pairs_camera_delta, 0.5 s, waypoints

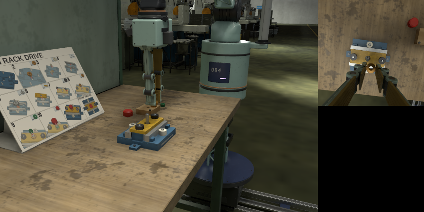R -17 -31 965, 0 95 30, 41 -28 87, 29. Base. Camera 401, 1 -96 -30

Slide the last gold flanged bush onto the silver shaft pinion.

position x=-20 y=+16 z=-1 rotation rx=-0.6 ry=-0.3 rz=+0.9 grip=-10 | base forward=+0 left=+0 turn_left=+0.0
